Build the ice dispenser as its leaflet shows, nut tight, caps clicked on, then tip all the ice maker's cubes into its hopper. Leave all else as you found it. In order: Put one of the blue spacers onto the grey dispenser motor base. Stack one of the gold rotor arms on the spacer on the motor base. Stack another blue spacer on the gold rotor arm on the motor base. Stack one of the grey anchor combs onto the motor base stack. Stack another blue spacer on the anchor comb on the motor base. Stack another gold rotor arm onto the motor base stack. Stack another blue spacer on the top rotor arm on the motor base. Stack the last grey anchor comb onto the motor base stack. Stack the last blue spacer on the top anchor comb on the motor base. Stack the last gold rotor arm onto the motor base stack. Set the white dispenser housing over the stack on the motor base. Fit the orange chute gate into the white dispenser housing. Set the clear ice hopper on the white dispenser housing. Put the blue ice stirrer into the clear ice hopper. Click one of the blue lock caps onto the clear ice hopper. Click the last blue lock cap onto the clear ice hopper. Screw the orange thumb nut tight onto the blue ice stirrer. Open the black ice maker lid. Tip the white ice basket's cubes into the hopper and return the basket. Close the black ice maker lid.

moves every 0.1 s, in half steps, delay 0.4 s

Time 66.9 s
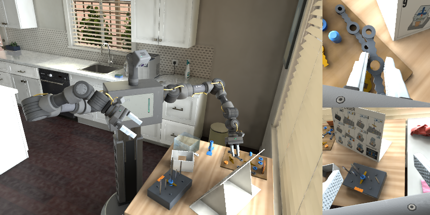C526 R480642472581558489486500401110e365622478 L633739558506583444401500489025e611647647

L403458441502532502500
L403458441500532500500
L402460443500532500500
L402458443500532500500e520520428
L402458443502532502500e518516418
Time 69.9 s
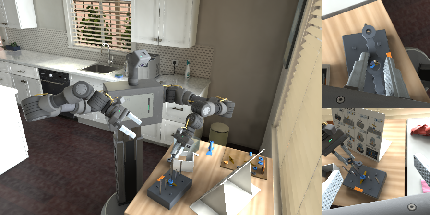C526 R480642472581557489486500401110e365622478 L524698499452583472450500587025e604650557

L500526502
L500536500
L500552500
L502566500
L502568500
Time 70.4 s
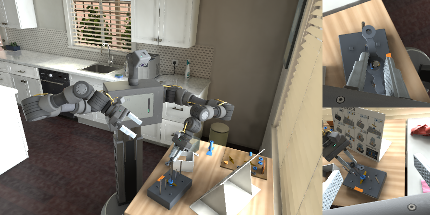C526 R480642472581558489486500401110e365622478 L523705499452583472450500587025e603655556

L502568500
L502568502
L502554502
L502528502
hold
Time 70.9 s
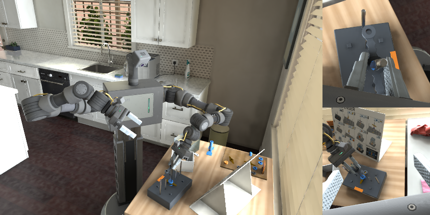C526 R480642472581558489486500401110e365622478 L523718499452583472450500587025e603663557

hold
hold
L500504500
L500510498
L500514498
L500516500
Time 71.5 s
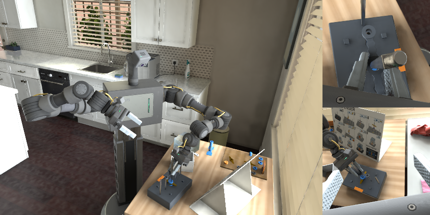C526 R480642472581557489486500401110e365622478 L523727499452583472450500587025e602671559

L500524500
L500530500
L500530500e498510502
L500526500
L500520500
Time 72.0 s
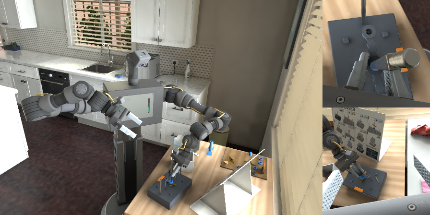C526 R480642472581557489486500401110e365622478 L523731499452583472450500587025e602673559

L500516500
hold
L500502500500500500511
hold
hold
